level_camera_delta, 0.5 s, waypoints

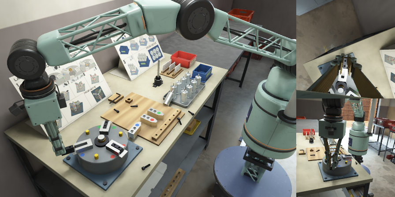R -310 578 508, 0 100 0, -44 0 90, 12. Base. Camera 701, 0 58 81, 100 -1 0

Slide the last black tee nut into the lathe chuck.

R501504500500500500488 B500500500
